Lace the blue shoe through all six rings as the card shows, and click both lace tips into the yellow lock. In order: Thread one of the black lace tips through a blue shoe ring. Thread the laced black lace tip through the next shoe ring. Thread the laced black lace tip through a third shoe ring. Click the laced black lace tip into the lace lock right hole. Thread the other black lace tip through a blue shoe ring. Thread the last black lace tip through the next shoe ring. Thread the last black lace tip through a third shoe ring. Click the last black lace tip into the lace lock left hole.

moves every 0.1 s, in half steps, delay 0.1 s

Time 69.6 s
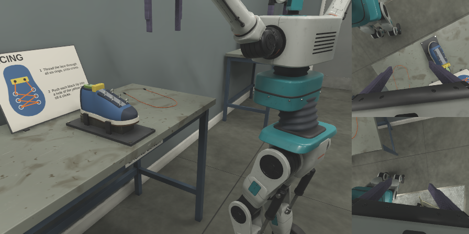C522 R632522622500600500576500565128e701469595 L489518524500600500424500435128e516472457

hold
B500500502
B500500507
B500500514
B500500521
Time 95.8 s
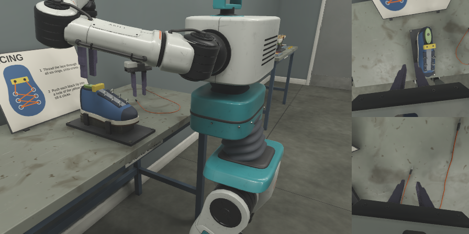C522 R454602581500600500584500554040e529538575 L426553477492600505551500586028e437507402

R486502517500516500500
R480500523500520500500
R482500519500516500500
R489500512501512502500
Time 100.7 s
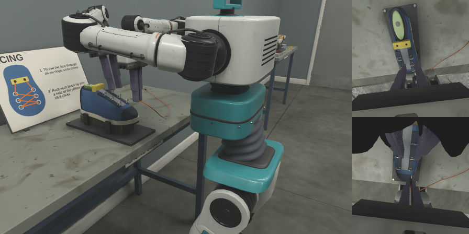C522 R465579487503600499553500585006e505519551 L444570498519597489552500585028e439514431

R490502506 L501500502
R494500505
hold
hold
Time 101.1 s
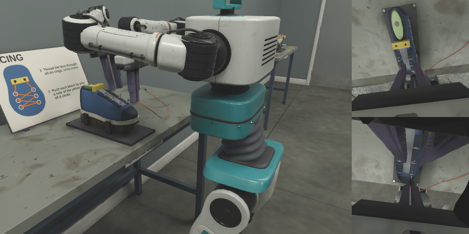C522 R463580488502600498552500585006e505520550 L444570498519597488552500585028e439514431

R501500502
hold
hold
hold
R493502504 L494498502
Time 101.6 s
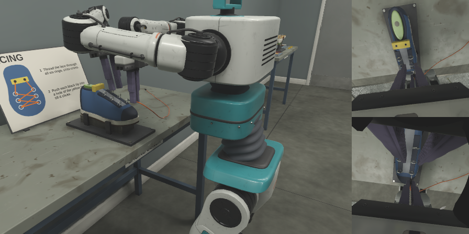C522 R463580488502600498552500585006e505520550 L444570498519597489552500585028e439514431

R485502510 L491496505
R484502512 L491496505
R485502510503500503500 L494496505
R488504505508500512500 L501498502501500504500
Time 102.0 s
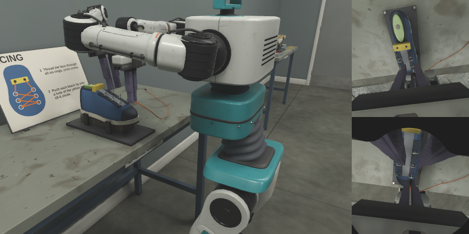C522 R460580490502600498552500585006e505520550 L442569499519597488552500585028e439514432

R490504504514500522500 L509498498504500507485
R490504506518500530500 L515502493508500512500
R490504506520500533500 L519508491510500515500
R490502506520500533500 L523516490512500516500
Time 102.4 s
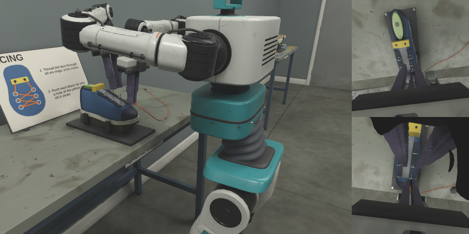C522 R459581490486599509552500586006e505518550 L445569498512599492552500585014e438513430

R488502508520502533500 L523524490510500518500
R487500509520502533500 L520526493510500515500
R487500509519500531500 L516526494506500510500
R487496509513500521500 L507524496504500505500
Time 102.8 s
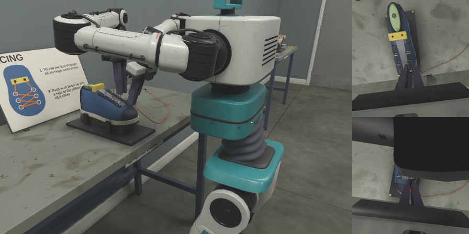C522 R458582491464590522552500585006e504514548 L450574496500600500552500585013e437514423

L500522500
R490494506 L498518501500500500500
L498512501
hold
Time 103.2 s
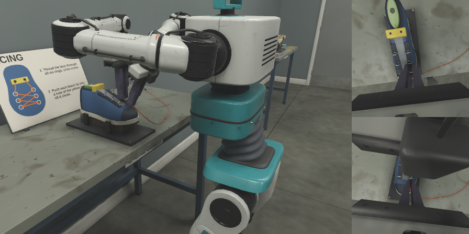C522 R458583491459588525552500586006e504513547 L450578496498600501552500585013e436516421

L498502501
L500502500500500500487
hold
hold
hold
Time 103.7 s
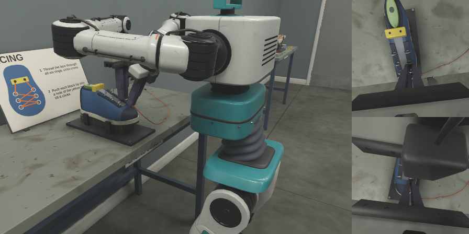C522 R458583491459588525552500586006e504513546 L450579496498600501552500585013e436516421

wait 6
L498502501
L496502501
hold
hold
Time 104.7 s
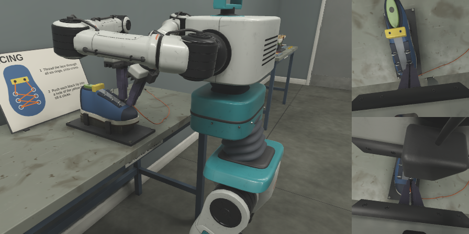C522 R458583491459588525552500586006e504513546 L450579496498600501552500585002e436516422

L496502501500500500511
hold
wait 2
L498502501
hold
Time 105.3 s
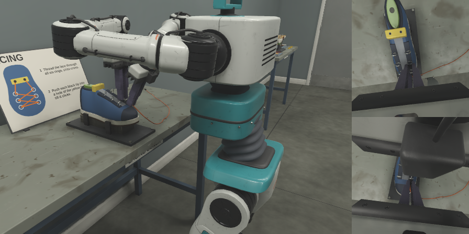C522 R458583491459588525552500586006e504513546 L450579496498600501552500585013e436516421

L498492501
L498480501
R492494507497502497500 L493472504497500497515
R494494505488502484500 L484470509494500490500e506482516
R495492504483502475500 L479474510490500485500
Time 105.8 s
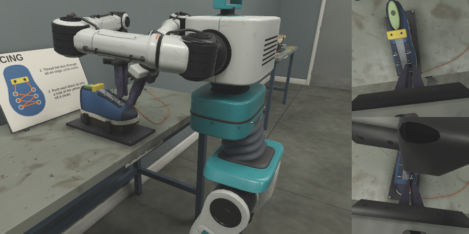C522 R458582491461589524552499586006e504513547 L450575496499600501552500585013e436515422

R497492503482500473500 L482478507490500485500
R497492503482500473500 L487484503490500485500
R497492503481502472500 L487492503490500485500
R497492503482502473500 L487498503491500487500
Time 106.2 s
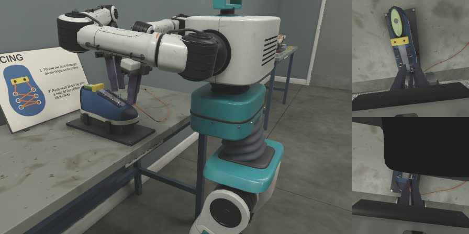C522 R459581490482598511552500586006e505516550 L446570497511599493552500585028e438513427

R498494501483500475500 L490502504494500490500
R503494500487500482500 L493502501498500494500
R507496496495500491500
R510498494
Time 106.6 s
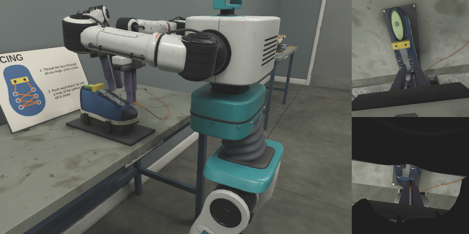C522 R460580490502600499552500585006e505519550 L444570498519597488552500585028e439514431

R512498492
R510498494
R509498495
hold
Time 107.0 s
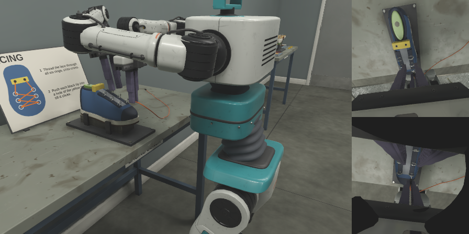C522 R462580489502600499552500586006e505519550 L444570498519598489552500585028e439514431

R503500497
hold
R502500499
hold
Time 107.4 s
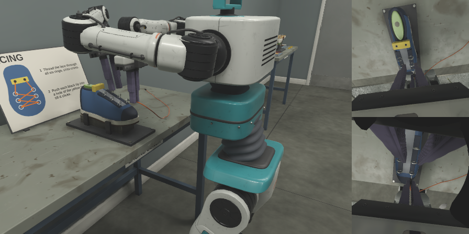C522 R463580488502600499552500586006e505519550 L444570498519598489552500585028e439514431

hold
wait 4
R493502504 L495498504
R484504509 L492496507
R482504510 L490496506
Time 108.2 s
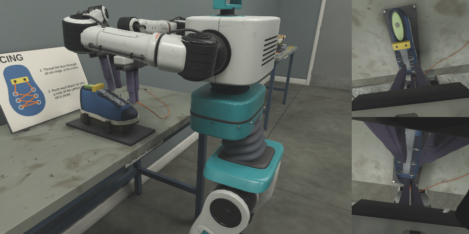C522 R462580489502600499552500586006e505519550 L443570498519598489552500585028e439514432

R484504509501500504500 L491496505
R490504506506500513500 L500498500501500504500
R493504504514500522500 L510500496504500507485
R494502502519500528500 L518502493508500512500
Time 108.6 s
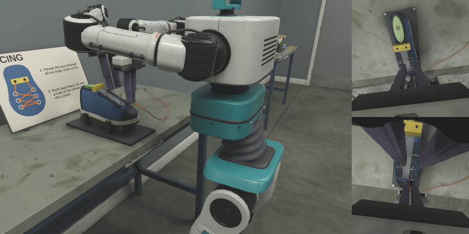C522 R459581490496600502552501585006e505519550 L442569499517598489552500585028e439514433

R496502501519500531500 L521506490510500515500
R497504503519500531500 L523516490512500516500
R495504504519500531500 L523524490510500518500
R493504504521500530500 L522526492509500513500e495498476
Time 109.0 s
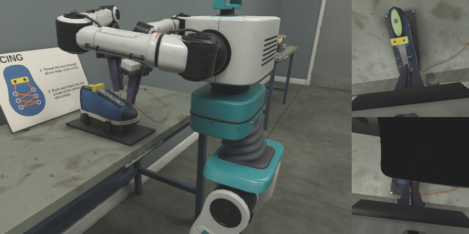C522 R458582491473595516552500585006e505515550 L447572497505600497552500585013e437514426

R493502504518500527500 L518524493506500510500
R497500503510500518500 L509522495505500506500
L502524499501500502500
L498518501
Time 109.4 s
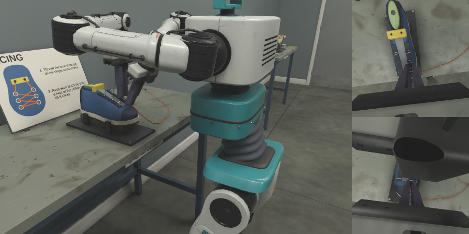C522 R457582492457587525552500586006e504512547 L450577496498600501552500585013e436514421

L498512501
hold
hold
L501500502500500500487
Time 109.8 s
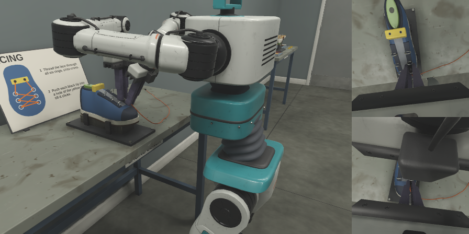C522 R457582492458587525552500585006e504512547 L450579496498600501552500585013e436516422

hold
L500500500
hold
hold
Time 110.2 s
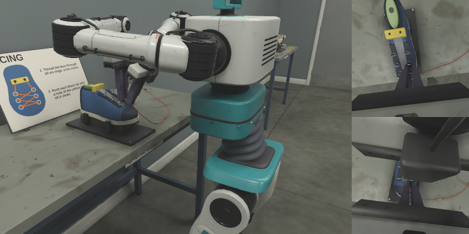C522 R457582492458587525552500586006e504512547 L450579496498600501552500585003e436516422

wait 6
L502498499
hold
hold
R498500501500502500510
R498500501500502500506
hold
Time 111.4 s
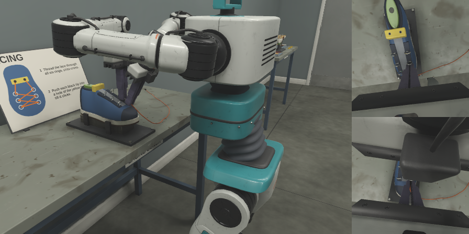C522 R457582491458587525552500585006e504512547 L450579496498600501552500585002e436515422

hold
hold
hold
R499498498501500502500 L502500499500500500500
R506482495504500505500 L500498500503500503500
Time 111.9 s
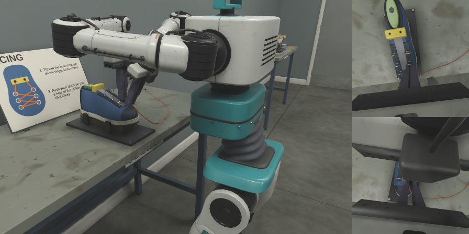C522 R457582492458587525552500585012e504512547 L450579496498600501552500585002e436515422

R515468490504500507500 L500498500505500506500
R519474486506500510500 L500496500509500513500
R521492487508500512508 L498494501513500521500
R518498490508500512500 L498492501515500524500
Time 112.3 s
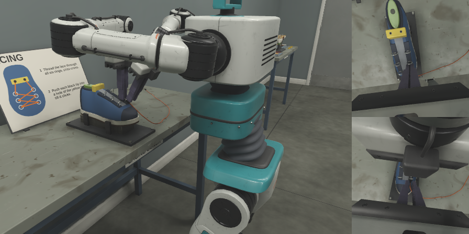C522 R459578490454584528552500585012e503509544 L450579496492600505552500585002e436515420

R516498491508500512500 L500492500515500524500
R513498491506500510500 L500492500514500522500
R512498492505500509500e496482477 L500492500513500521500
R507500496 L498490501510500518500
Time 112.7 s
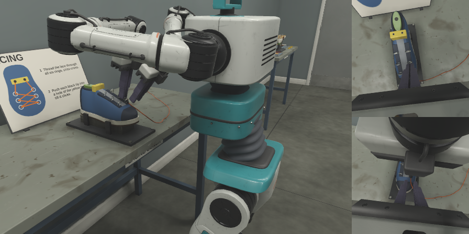C522 R463577488446578532552501585020e502508539 L450577496474595516552500585002e436513417

L498490501508500512500
L495488504505500509500
L491484505504500507500
L487476509504500507500
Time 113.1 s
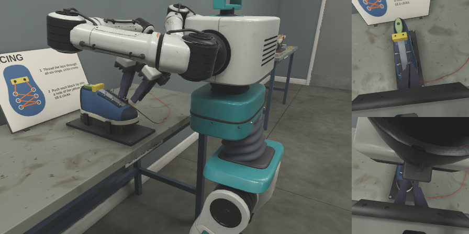C522 R464577487445576533552501585020e502506538 L450576496465591522552500585002e436512416

L482468510
R500500500 L485474507501500504500
L482466510504500507500e504478499
R498498501 L482460513e505474496
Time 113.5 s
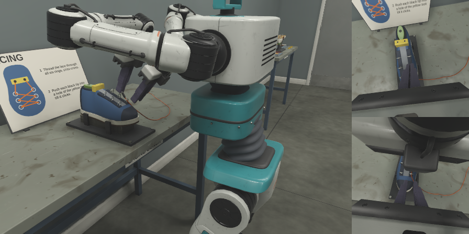C522 R464577487445576533552501585020e502506538 L447570498461589523552500585002e436509416

R494496502e505482496 L484460512503500503500
R490492504501500502500 L488470508
R490490504 L493484504
R490492504 L496494501499500498500
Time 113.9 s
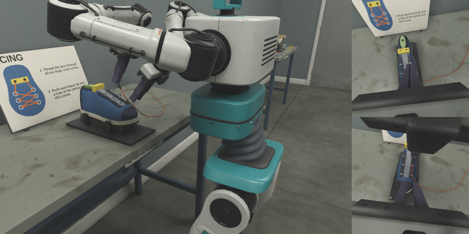C522 R463576488444576534552500585020e502503537 L443562500459588525552500585002e437505416

R490494504 L497500500498500494500
R488490505501500502500 L500504497492500488500
R484486506 L499508496490500482500
R478482508501500502500 L498508494486500478500
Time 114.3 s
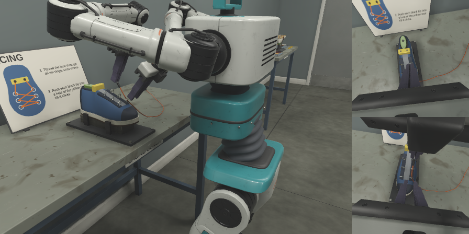C522 R460574489444576534552500585020e503502538 L442562500463590523552500585002e437505416

R474480509501500502500 L498510494482500473500
R472478511503500503500 L498510494482500470500
R474478509 L498510494484500472500
R475480508501500504500 L498508494485500476500
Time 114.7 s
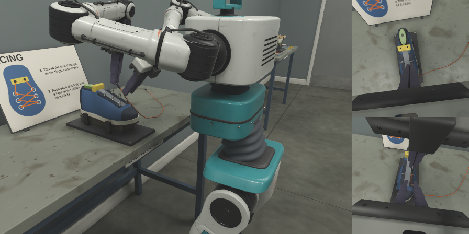C522 R455570491443574535552500585020e504500539 L442564499482598511552500585002e437507418

R481484509 L499506496487500482500
R487490506 L499504496491500487500
R491494502 L500504497495500491500
L499502498
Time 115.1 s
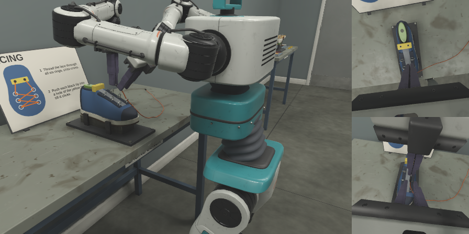C522 R451567492442573535552500585020e505499540 L442565498497600502552500585002e437509422

hold
hold
hold
hold
R495506504503500503493
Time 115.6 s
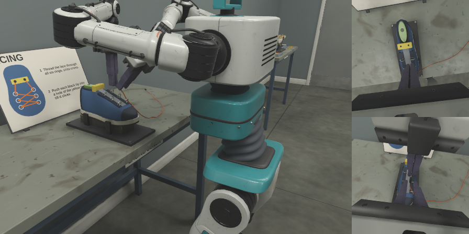C522 R450566492442573535552500585020e505499540 L442566497498600501552500585002e437510422

R490512506504500505500
R488514505504500505500
R490512506502500506500
R494508505
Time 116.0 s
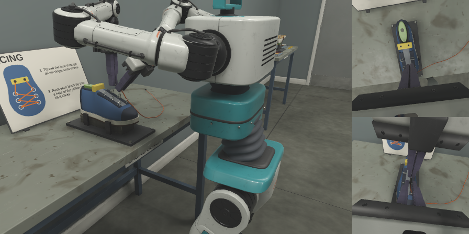C522 R448569493440570537552500585013e504499539 L441566497498600501552500585002e437510422

R498502501501500502500
hold
R500500500500500500487
hold
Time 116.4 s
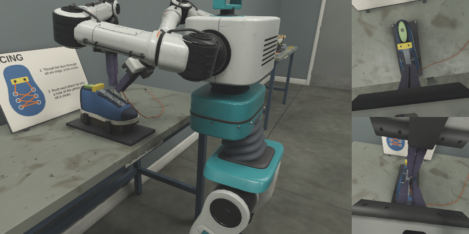C522 R448569493439569538552500585007e504500539 L442566497498600501552500585002e437510422

hold
R500500500
L499500498499500498510
L500500500499500498508
L500500500
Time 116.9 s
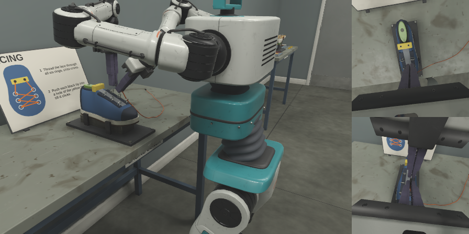C522 R448569493439569537552500585006e504500539 L441566497499600501552500585002e437510422

hold
L500498500500500500516
L494490502
R499500498499500498500 L488484508
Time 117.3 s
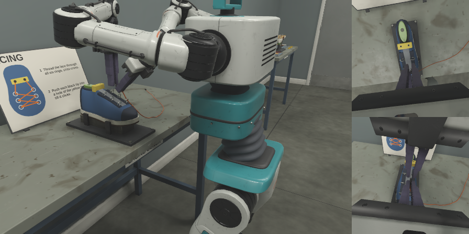C522 R448569494439569538552500585006e504500539 L441566497499600501552500585010e437510423

R502502493494500490500 L485488505497500497500
R505504488487500479500 L485496497495500494500
R507508483482500473500 L485502495495500491500
R507510481482500470500 L485506492495500491500
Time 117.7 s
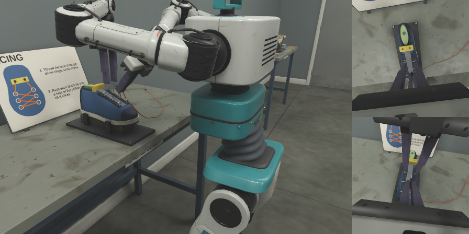C522 R448570492444576534552500585006e504501540 L439563498501600499552500585028e438509425

R507508481481500469500 L485508492494500490500
R509506479478498469500 L485508492494500490500
R509508479478498469500 L485506492494500490500
R507508481479500470500 L485506492494500490500
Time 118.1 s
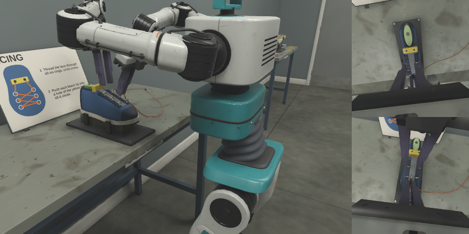C522 R450572488464591522552500585006e504504542 L435565496509599495552500585028e438511426

R507508481482500470500 L485506492492500491500
R507508481482500470500 L483506493493500492500
R504510486485500476500 L488506495496500493500
R499508493487500482500 L493504495498500494500
